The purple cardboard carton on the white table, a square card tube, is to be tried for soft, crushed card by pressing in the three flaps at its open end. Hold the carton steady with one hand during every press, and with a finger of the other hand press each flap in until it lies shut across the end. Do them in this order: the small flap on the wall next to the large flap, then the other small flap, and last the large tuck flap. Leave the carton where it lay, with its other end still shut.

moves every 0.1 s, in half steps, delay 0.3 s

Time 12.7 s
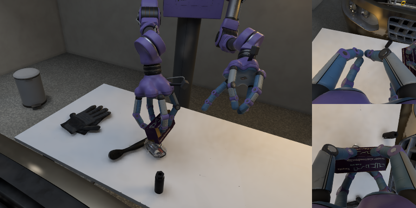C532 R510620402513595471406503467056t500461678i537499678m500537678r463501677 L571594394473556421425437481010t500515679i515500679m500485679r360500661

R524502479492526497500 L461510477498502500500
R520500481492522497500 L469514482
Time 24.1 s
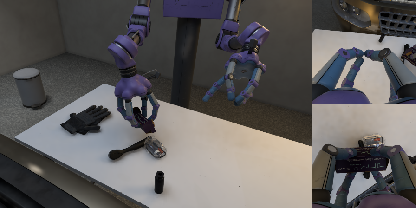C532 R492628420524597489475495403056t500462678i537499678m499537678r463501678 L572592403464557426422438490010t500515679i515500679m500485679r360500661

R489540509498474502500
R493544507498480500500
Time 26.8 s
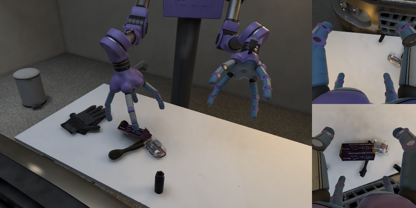C532 R487621427524597494509492401194t500393680i606500679m500606679r394500679 L572592403464557426422438490195t500611678i610500679m500390679r390500678

R502486504t500501500
hold
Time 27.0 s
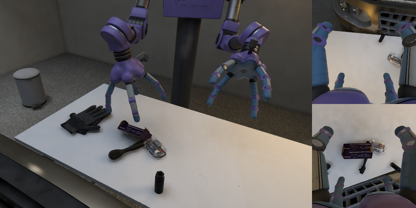C532 R488613429524597494509491401195t500390679i609500679m500609679r391500679 L572592403464557426422438490195t500610679i610500679m500390679r390500678

hold
hold
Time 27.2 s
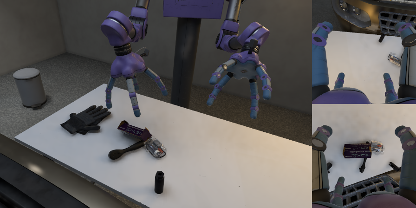C532 R488610430524597494509492401195t500389679i610500679m500610679r390500679 L572592403464557426422438490195t500609679i610500679m500390679r390500678

hold
hold
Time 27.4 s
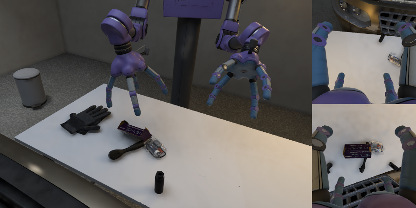C532 R488609430525597495509492401195t500390679i610500679m500610679r390500679 L572592403464557426422438490195t500609679i610500679m500390679r390500678

hold
hold
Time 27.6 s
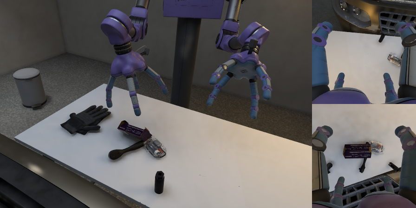C532 R489609430525597495509492401195t500390679i610500679m500610679r390500679 L572592403464557426422438490195t500609679i610500679m500390679r390500678

hold
hold
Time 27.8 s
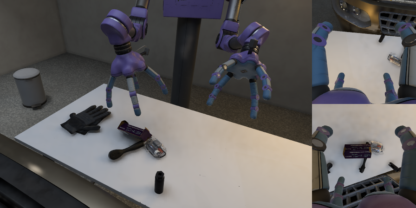C532 R489609430525597495509492401195t500390679i610500679m500610679r390500679 L572592403464557426422438490195t500609679i610500679m500390679r390500678

hold
hold
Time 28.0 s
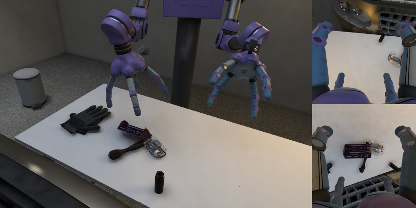C532 R489609430525597495509492401195t500390679i610500679m500610679r390500679 L572592403464557426422438490195t500609679i610500679m500390679r390500678

hold
hold
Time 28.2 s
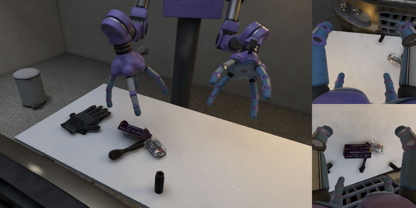C532 R489609430525597495509492401195t500390679i610500679m500610679r390500679 L572592403464557426422438490195t500609679i610500679m500390679r390500678

done
